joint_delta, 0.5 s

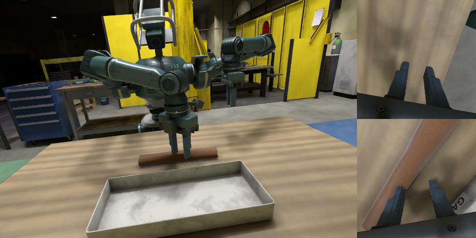R joints 107 5 -115 67 -65 77 -75, 535 -9 901, 1 0 -100, 77 64 0, 39. L joints 130 59 -114 122 -68 89 -37, 364 238 983, 0 0 -100, -99 10 0, 25. Torso joints 308. Base. Camera 1004 -79 1172, -93 14 -33, 18 98 -9

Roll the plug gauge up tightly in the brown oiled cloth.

R477477502418498516450500 L500500500500500500500500 B500500500
